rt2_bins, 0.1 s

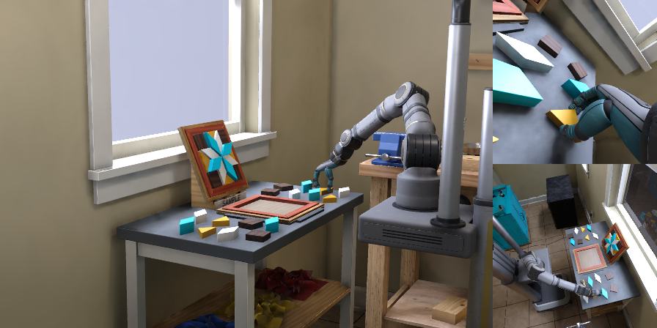R 499 -334 21, 0 0 -100, 98 -19 0, 30, tips 13 16 105, 18 58 106, 4 59 106. Base. Camera -437 1891 527, 49 -86 -17, -87 -49 1

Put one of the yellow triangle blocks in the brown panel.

0 128 128 138 128 128 128 208 128 128 128 128 128 128 128 128 128 128 128 128
